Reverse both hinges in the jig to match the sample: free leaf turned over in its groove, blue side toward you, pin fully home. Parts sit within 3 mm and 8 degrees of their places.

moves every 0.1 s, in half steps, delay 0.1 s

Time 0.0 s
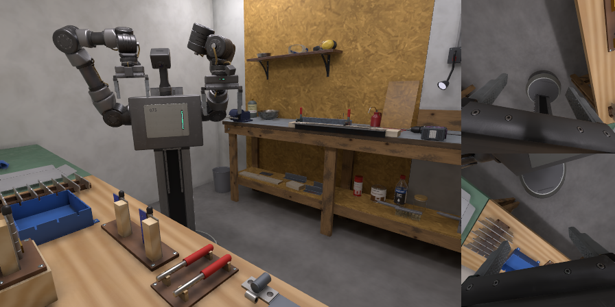C515 R395511542500600500598500518110e329448555 L493526483500600500402500482110e492467547

hold
B501500503
B503500512
B505500524
L504502499 B507500535
L506502501 B510500546
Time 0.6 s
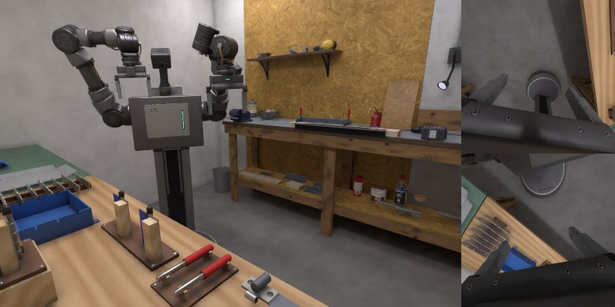C515 R400511539500600500597500524110e334448548 L502526487500600500403500476110e497467550

R504500499 B512501555
B513501564
L502500500 B514501568
R502500502 B516501573
B517501577
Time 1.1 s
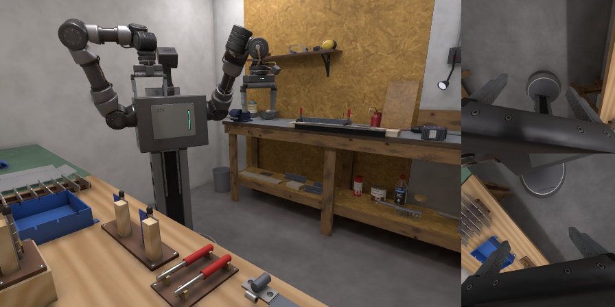C515 R423511531500600500588500547110e356448524 L534526506500600500412500453110e513467566

L504500501 B517501577
L502500502 B517501577
B516501573
B515501570
B513501562
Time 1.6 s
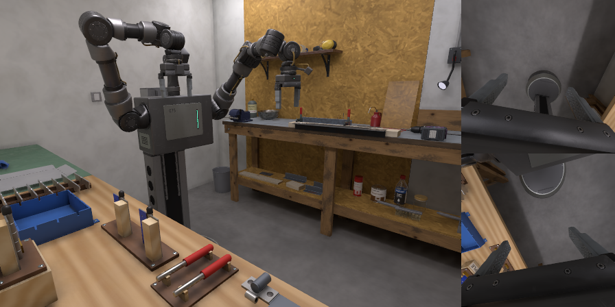C515 R450512529500600500572500570110e388448504 L564526536500600500429500430110e527467588

B511501555
B510501546
R496498501 L496498499 B508501536
B505501525
B503500513
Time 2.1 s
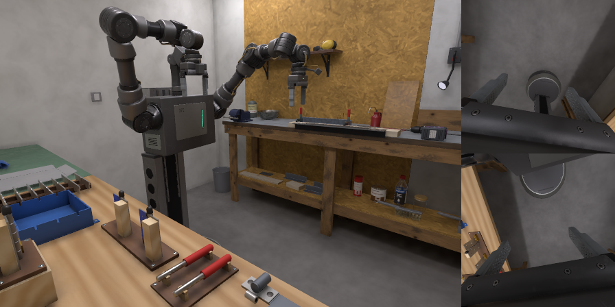C515 R465511532500600500559500580110e408448497 L577526557500600500441500419110e532467602

R494500499 L496498499 B503500503
R496500499 B509500498
B518500496
B528500494
B536500492
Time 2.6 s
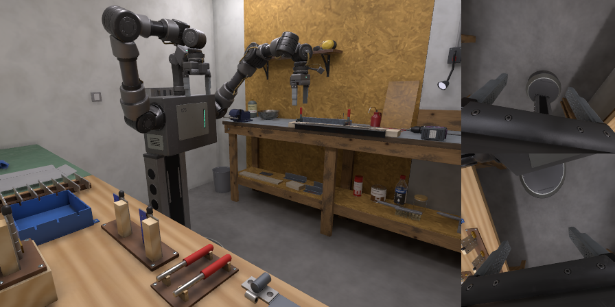C515 R470511528501600500559500580110e414448492 L581525552500600500441500419110e538467597

B544500491
B552500490
B558500489
B562499488
B566499487
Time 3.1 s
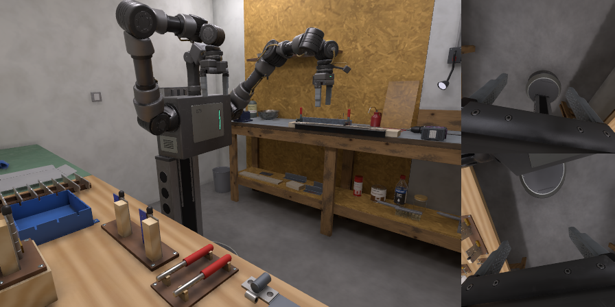C515 R491511509500600500562500578110e433448475 L603526529500600500438500422110e561467576

B568499489
B568500489
B568499489
B566499488
B562499489
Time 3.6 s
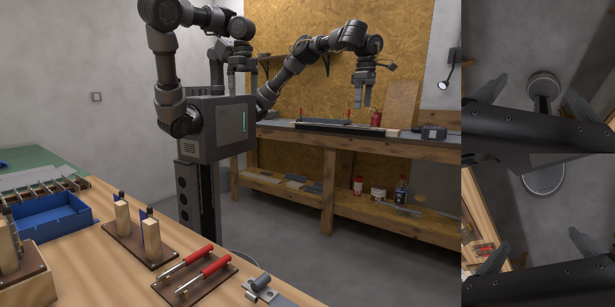C515 R517511483500600500566500575110e457448452 L630526498500600500434500425110e589467547

B558500491
B552500492
B546500492
B538500492
B530500494
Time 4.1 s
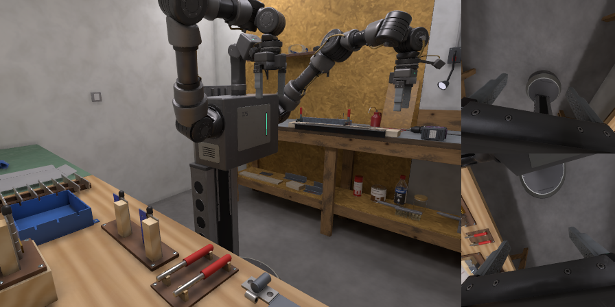C515 R535512464500600500568500573110e474448435 L649526475500600500432500427110e609467526

B520500496
B510500498
B503500498
B500500495
B500500488
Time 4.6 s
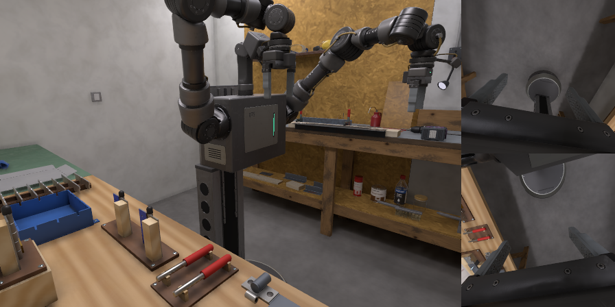C515 R537511460500600500569500572110e476448432 L651526469500600500431500428110e613467520

B500500479
L499502494 B500500472
B500500465
R496500501 B500500457
L498498500 B500500451
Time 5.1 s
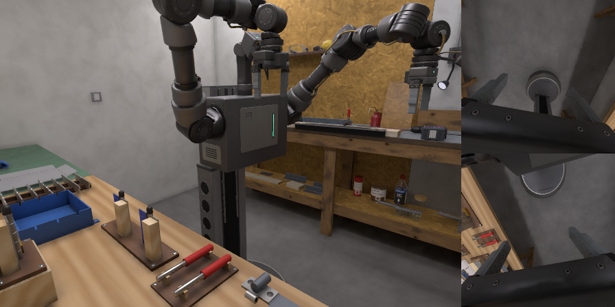C515 R529512456500600500577500564110e465448436 L643526453500600500423500436110e611467507

B500500445
B500500440
B500500435
R498498500 B500500431
L498498500 B500500427
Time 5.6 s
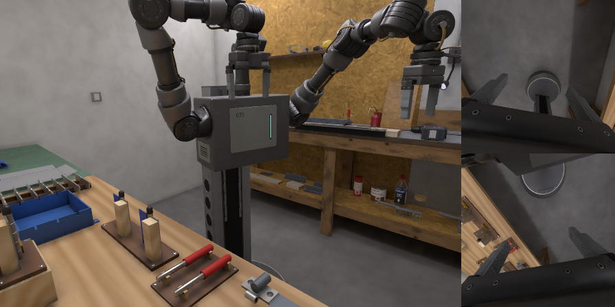C515 R510512453500600500590500544110e443448448 L620526423500600500410500456110e602467483

B500500423
B500500420
L498500500 B500500419
L498500500 B500500418
R500500502 B500500417
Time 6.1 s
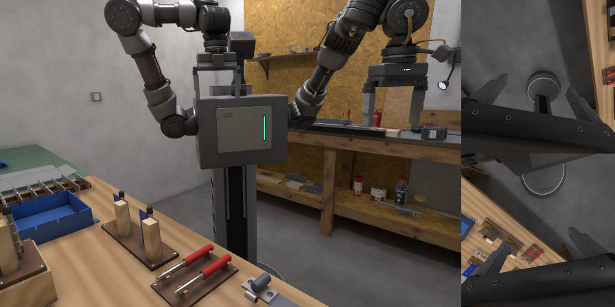C515 R486511455500600500599500515110e421448471 L582526394500600500401500485110e583467457

B500500416
B500500418
B501500419
B501500421
B500500424
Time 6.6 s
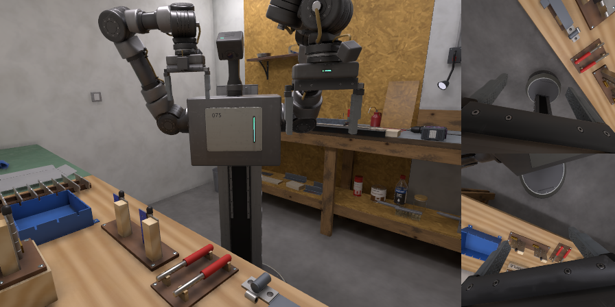C515 R463511465500600500599500484110e406448500 L535526377500600500401500516110e555467437

B500500428
B500500431
B500500436
B500500440
B500500446
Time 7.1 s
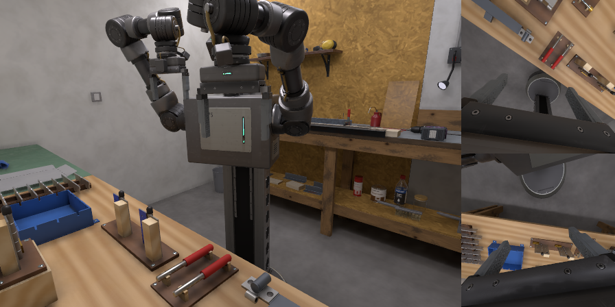C515 R448511478500600500591500459110e401448527 L495526374500600500409500541110e530467428

L502500500 B500500452
B500500458
L504498499 B500500464
B500500472
B500500480
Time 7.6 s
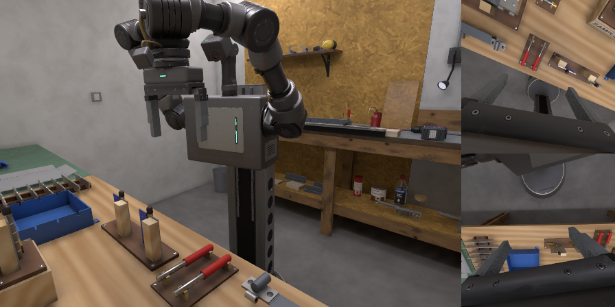C515 R440511488500600500584500446110e401448542 L472526378500600500416500554110e514467425

R502500498 B500500487
R504500498 L504500499 B500500494
hold
hold
hold
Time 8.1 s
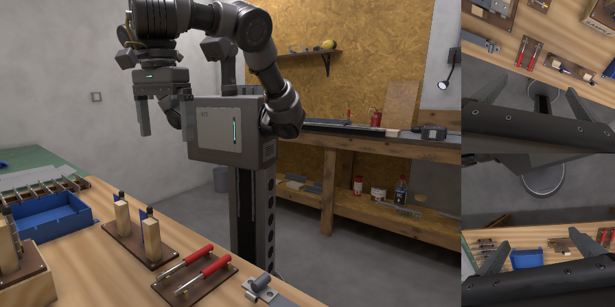C515 R440511489500600500583500444110e402448545 L468526379500600500417500556110e512467425

hold
R499508490500506498500 L498504502500506502500
R499518476497514494460 L496510502502514504460
R500532452495528491460 L493522505505528507460e538494485
R497546430492540487460 L489532507507540511460e550494478
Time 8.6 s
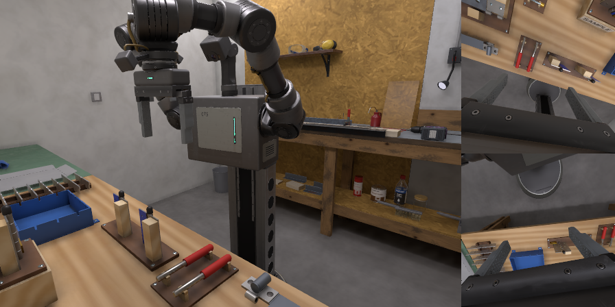C515 R440515484504600498576496435096e398451540 L468528379497600502424497565109e516467423

R497560412492550483460 L485538512508550515500
R496568402489556479460 L485544512508556519460
R495574398491560477464 L483546512507560521460
R495572398493560477500 L484546514505560522466
R497570396495560474500 L484544516505560524500
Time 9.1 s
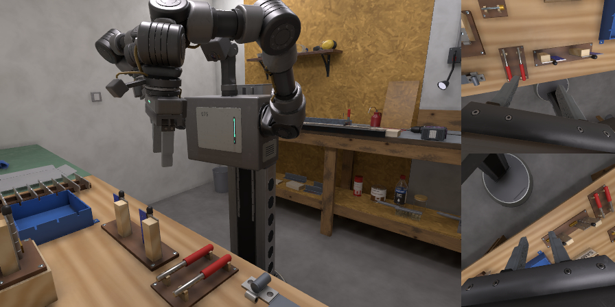C515 R439533459518597486533481408032e386465520 L464540383485598512467483593056e529471413

R497570396495558472500 L486544514503558524500
R495572396496558470500 L486544514501556526500
R493570396498558468500e473576443 L484544514499556526500
R493568398502556468500 L484542514498556529500
R495568398504554467500 L486544514496556531500
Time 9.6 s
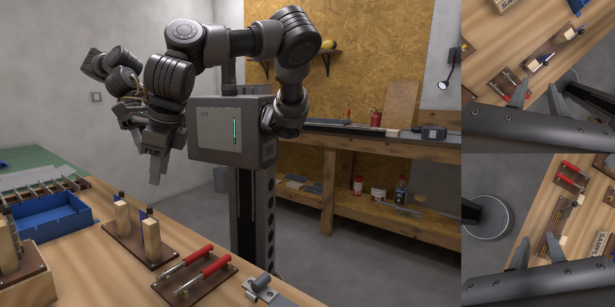C515 R438551432533591473477480405032e379484503 L459551387472593524522482596036e537479404

R495570398504554465500 L486542514496554531500
R495568400504552465500 L487542512494550531500
R495558414504544469500 L487536512493544527500
R495544432503534475500 L489528509495534523500
R497526458502522484500 L495516507498522514500
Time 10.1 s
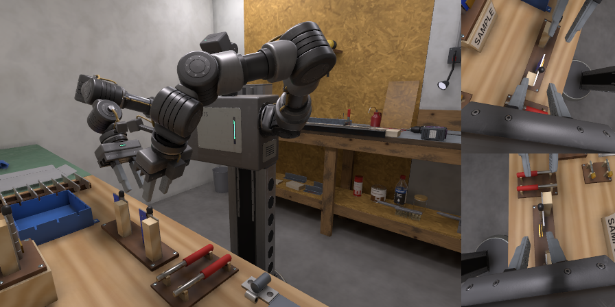C515 R437567408543582462437497422032e378505491 L456561389462586534563497577036e542488398

R497514478501512490500 L499508504499512508500
R499504492
L500500502
R500498500
hold
L500500502
R502504502500502500500 L497504504
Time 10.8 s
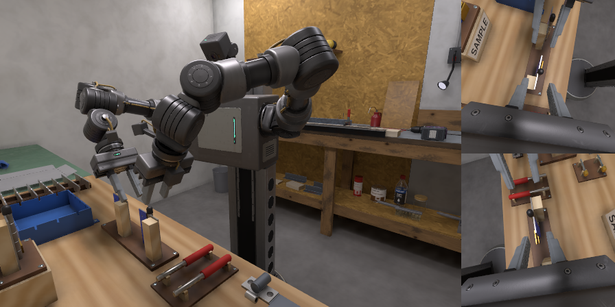C515 R437569405545580460433500426032e377508490 L456563390461585536567500574036e542490397

R504508501500502500486 L493508509500502500500
R508516499500502500500 L490514513
R512520497500502500500 L488518518500502498490
R515528492 L488520518
R519534488 L488520518500502500500
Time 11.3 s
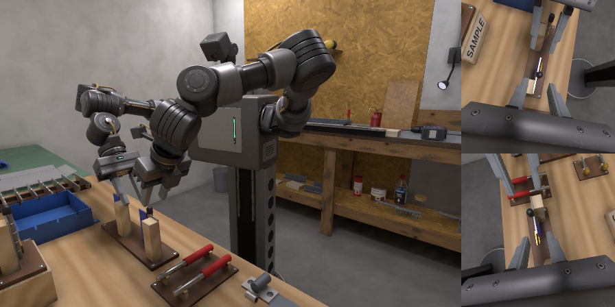C515 R439573405544580459432500427032e378511488 L453566393462585536568500573035e539491397

R520538483 L488524516
R520536481 L486528514
R514526486498502500500 L485530512
R507514493498502500482 L487526512
R504506498 L493516509
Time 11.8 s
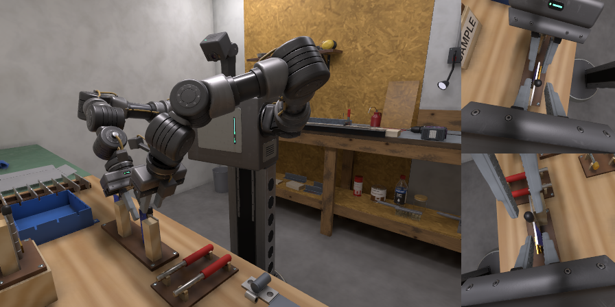C515 R443581401544580458431500427011e381516484 L450573397462585537569500572026e536496395

L499506504500500500482
L500502500
L500502500
hold
hold
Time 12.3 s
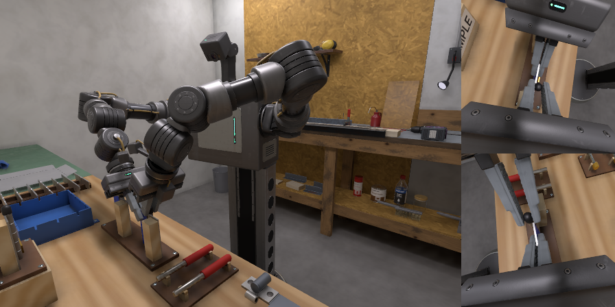C515 R443582401544580458431500428002e381517484 L449574398462585536569500573014e536496395

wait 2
L500492500
L500480500
L500458500
L500440500
L500428500
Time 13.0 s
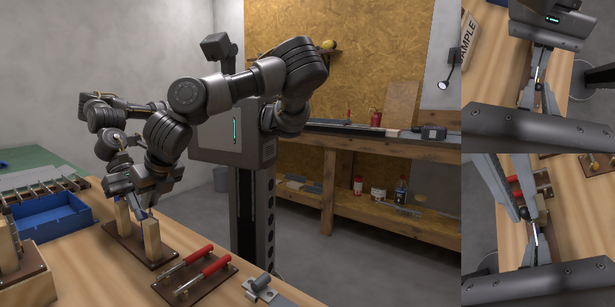C515 R443582401544580458431500428002e381517483 L449567398462585537569500573014e537492397

L500426500e505458522
L498440500e503464520
R498502500 L498460500
R495502505 L500478500
R489502509
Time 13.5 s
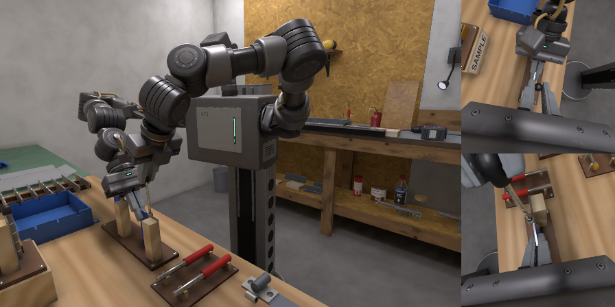C515 R443582401544579458431500428002e381517484 L449553398462585536569500573014e538485401

R486502514
R484500516 L498502500
R487498512 L498512500
R491490507 L500524500
R495478505 L502544500
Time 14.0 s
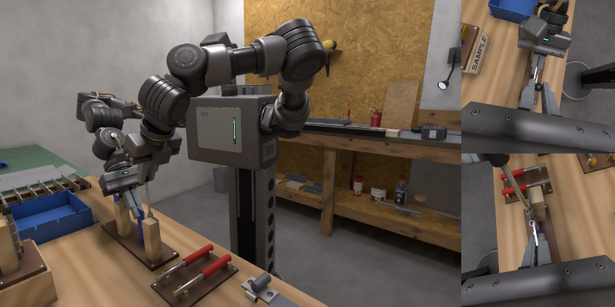C515 R440581404544580458431500428002e378516487 L449555398462585537569500572014e537486400

R495466507 L502558500
R495456507 L500566500
R493450507 L500566500
R493452507 L500556502
R493456507 L500540500
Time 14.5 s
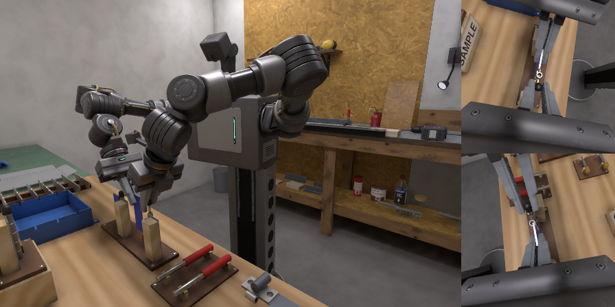C515 R438570406544580458431500428002e377510490 L449572398462585537569500572014e536495395

R495466507 L500520500e498506498
R497478504e503480506 L500508502500500500518
L500502502
R500496500
hold
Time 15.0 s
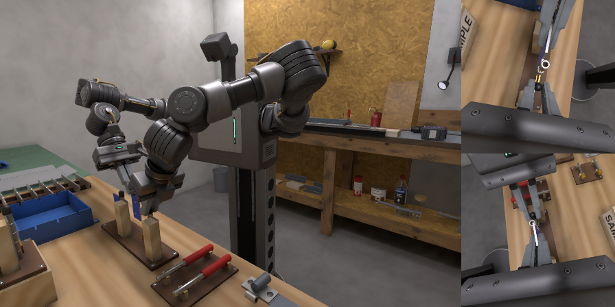C515 R437565407544580458431500428002e377506491 L449575398462585537569500573029e536496395

hold
hold
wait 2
R498492502 L505492495
R497482504502500498500 L511482489498500502500
R493472505505504489500 L518470482497502508500
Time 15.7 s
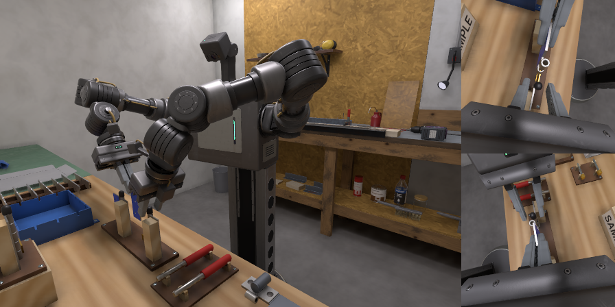C515 R437564407544580458431500428002e377505492 L450573396461585536569500573031e537495395

R490466503509512479500 L519460477494508517500
R489466495515520462500 L513458476488514534500
R490468487521528445500 L503458477482522551500
R492474481524532434500 L496464480478526563500
R489476477527536430500 L490466485475530574500e585556483
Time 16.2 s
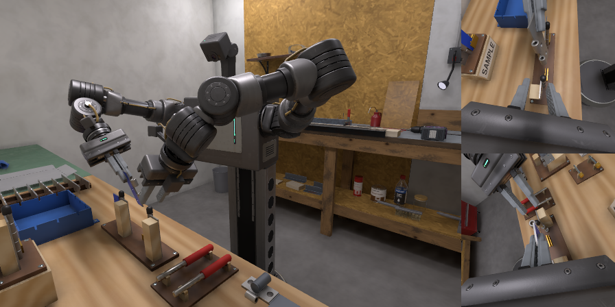C515 R435555405564565459426539445002e371514495 L452563391439571534573535559031e555499393

R489476475529538428500 L489466489474530578500e573566485
R487474473527538426500 L491464491474530578500
R485474474527538426500 L493464493474532578500
R483476474527538426500 L495466493474532578500
R485476474527534430500 L495466493473532576500
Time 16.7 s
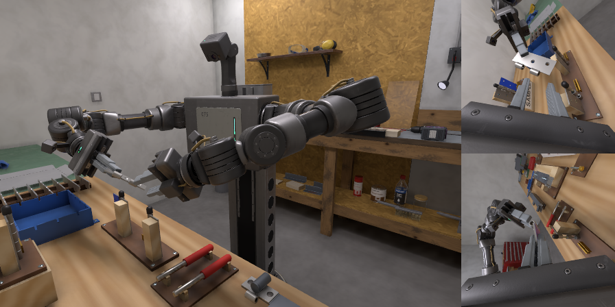C515 R431549398579528446458590485002e366540499 L450553388414527543540588526031e568518389

R483478476524530438500 L497468494477530571500
R488482481518524451500 L500474498479526561500
R491490489512518466500 L502482500486520548500
R495494495506510483500 L500488502492512529500
R500496500501502494500 L498496502496506513500
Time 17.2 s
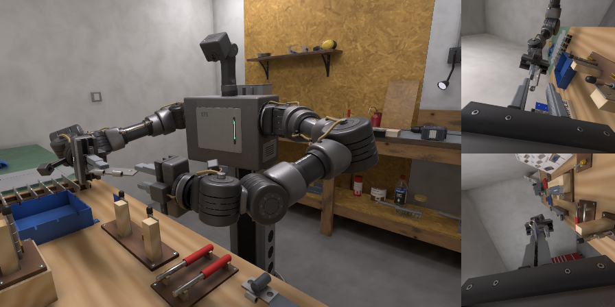C515 R428546393574507433494600504002e366555502 L450547387419495558497600505031e562536387

L500498502499502504500
hold
hold
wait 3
R500498502 L498498502
hold
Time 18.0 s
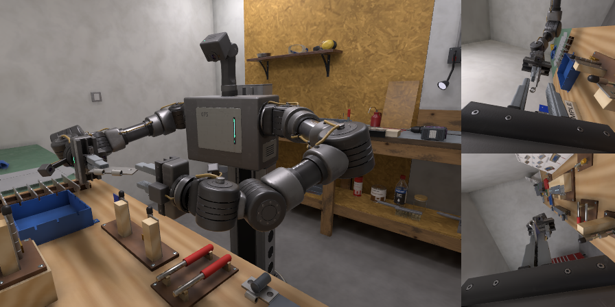C515 R428545394575507434495600504002e367555502 L450547387420494559495600505031e562536387

hold
hold
L495498505500500500486
L489498509
L478498519
L469496526
